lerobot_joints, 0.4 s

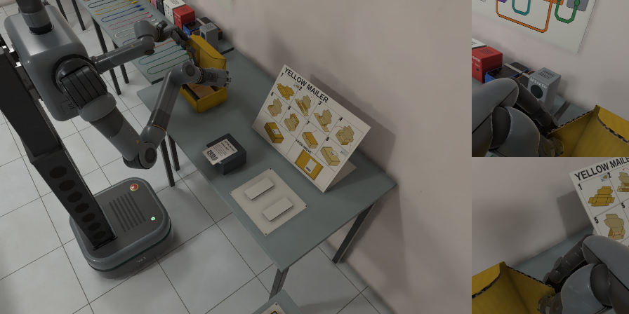R joints 10 19 -34 110 -17 -64 110, 609 -93 171, 53 53 -67, 69 -72 -2, 0, tips 17 39 123, 24 53 124, 6 53 124, -13 50 120. L joints 1 14 -21 115 -16 -61 97, 600 174 174, 56 -49 -67, -64 -77 2, 0, tips 17 -39 123, 24 -54 125, 6 -53 124, -13 -47 120. Torso joints 714. Base. Camera -12 -1083 1125, 35 50 -79, 83 -56 1
{"right_j1.pos": 9.6, "right_j2.pos": 19.3, "right_j3.pos": -33.9, "right_j4.pos": 110.3, "right_j5.pos": -17.3, "right_j6.pos": -64.0, "right_j7.pos": 109.6, "right_grip.pos": 0, "right_thumb_x.pos": 17.5, "right_thumb_y.pos": 38.5, "right_thumb_z.pos": 122.8, "right_index_x.pos": 24.1, "right_index_y.pos": 53.4, "right_index_z.pos": 124.3, "right_middle_x.pos": 5.6, "right_middle_y.pos": 52.6, "right_middle_z.pos": 123.8, "right_ring_x.pos": -12.8, "right_ring_y.pos": 49.7, "right_ring_z.pos": 120.2, "left_j1.pos": 0.9, "left_j2.pos": 14.0, "left_j3.pos": -20.7, "left_j4.pos": 115.1, "left_j5.pos": -15.6, "left_j6.pos": -61.3, "left_j7.pos": 96.7, "left_grip.pos": 0, "left_thumb_x.pos": 17.3, "left_thumb_y.pos": -38.9, "left_thumb_z.pos": 122.9, "left_index_x.pos": 24.1, "left_index_y.pos": -54.1, "left_index_z.pos": 124.9, "left_middle_x.pos": 5.6, "left_middle_y.pos": -52.8, "left_middle_z.pos": 123.8, "left_ring_x.pos": -12.6, "left_ring_y.pos": -47.1, "left_ring_z.pos": 120.3, "t1.pos": 714.4, "forward.pos": 0.0, "left.pos": 0.0, "turn_left.pos": 0.0}

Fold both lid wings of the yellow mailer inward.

{"right_j1.pos": 8.5, "right_j2.pos": 15.3, "right_j3.pos": -37.1, "right_j4.pos": 111.6, "right_j5.pos": -24.0, "right_j6.pos": -69.6, "right_j7.pos": 112.9, "right_grip.pos": 0, "right_thumb_x.pos": 17.5, "right_thumb_y.pos": 37.4, "right_thumb_z.pos": 122.8, "right_index_x.pos": 24.1, "right_index_y.pos": 54.6, "right_index_z.pos": 124.4, "right_middle_x.pos": 5.6, "right_middle_y.pos": 53.6, "right_middle_z.pos": 123.9, "right_ring_x.pos": -12.8, "right_ring_y.pos": 51.0, "right_ring_z.pos": 120.1, "left_j1.pos": -0.1, "left_j2.pos": 12.0, "left_j3.pos": -24.4, "left_j4.pos": 116.7, "left_j5.pos": -21.3, "left_j6.pos": -65.4, "left_j7.pos": 100.4, "left_grip.pos": 0, "left_thumb_x.pos": 17.3, "left_thumb_y.pos": -37.8, "left_thumb_z.pos": 123.0, "left_index_x.pos": 24.1, "left_index_y.pos": -54.7, "left_index_z.pos": 124.7, "left_middle_x.pos": 5.6, "left_middle_y.pos": -53.8, "left_middle_z.pos": 123.8, "left_ring_x.pos": -12.6, "left_ring_y.pos": -48.4, "left_ring_z.pos": 120.3, "t1.pos": 713.6, "forward.pos": 0.0, "left.pos": 0.0, "turn_left.pos": 0.0}
